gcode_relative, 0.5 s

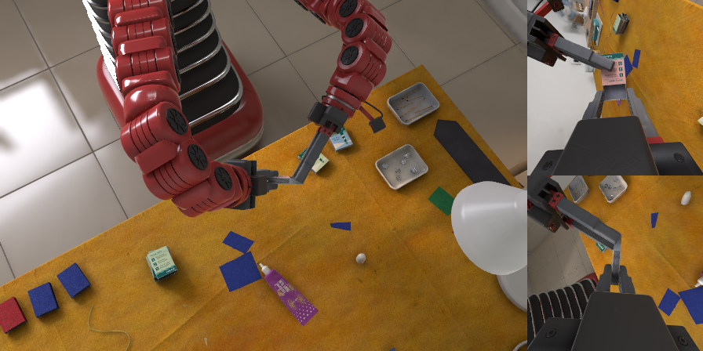R 677 -60 130, -10 60 -80, 75 -48 -46, 12. L 694 -7 124, 43 -81 -39, -41 21 -89, 38. Camera 1007 -290 1114, -32 21 -92, 51 86 2

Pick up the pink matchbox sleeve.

T1 G91 G1 X0.0 Y0.0 Z0.0 A0.0 B0.0 C0.0 S8.8
T2 G91 G1 X0.3 Y-0.1 Z-0.4 A-0.4 B0.1 C-0.4 S35.1
